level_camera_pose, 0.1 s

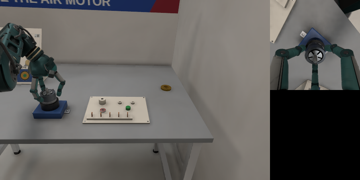R -336 393 639, 0 100 0, -97 0 -22, 64, tips 0 -40 153, 34 20 152, -35 20 153. Base. Camera 485, 2 49 87, 100 -4 0
R416598410500600500403500478064t500500500i500500500m500500500 B500500500

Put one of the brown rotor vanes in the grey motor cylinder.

R416596410500600500403500478063
